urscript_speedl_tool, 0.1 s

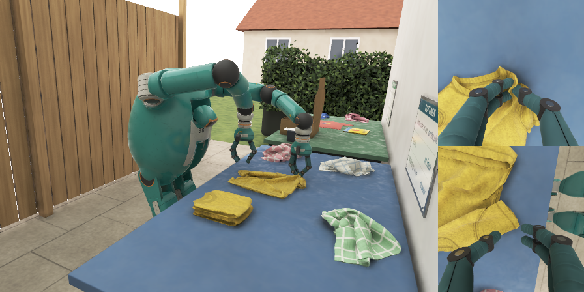R 125 402 1287, 1 100 0, -93 1 38, 33, tips 0 -26 145, 12 25 146, -12 24 146. L 372 442 1236, 2 100 1, 79 -1 -61, 0, tips 0 10 146, 12 -3 148, -12 -4 147. Base. Camera 1290, 1 26 97, 100 -4 0

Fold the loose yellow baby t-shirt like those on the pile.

speedl(in_tool([-0.025, -0.205, -0.041, 0.00, -0.01, -0.43]), a=5) # right
rq_move(186) # right
set_thumb([0.000, 0.000, 0.000]) # right
set_index([0.000, 0.000, 0.000]) # right
set_middle([0.000, 0.000, 0.000]) # right
speedl(in_tool([0.000, 0.000, 0.000, 0.00, 0.00, 0.00]), a=5) # left
rq_move(255) # left
set_thumb([0.000, 0.000, 0.000]) # left
set_index([0.000, 0.000, 0.000]) # left
set_middle([0.000, 0.000, 0.000]) # left
set_base([0.000, 0.000, 0.00])
